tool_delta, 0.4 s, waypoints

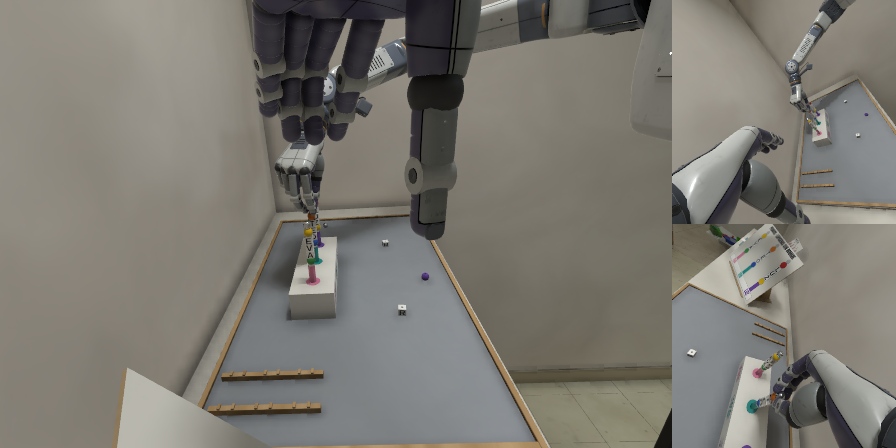R -63 219 614, 1 100 0, -39 1 -92, 3, tips 15 37 124, 24 55 125, 6 55 125, -9 40 59, -21 40 54. L 16 44 198, -11 97 23, 39 26 -88, 96, tips 15 12 123, 21 -106 124, 4 -106 125, -13 -107 122, -28 -104 102. Base. Camera 408, -3 39 92, 100 7 0

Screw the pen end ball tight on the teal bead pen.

R501501500500500559497t502513495i498492497m500494498r499502497l500502497 L499500500 B500500500
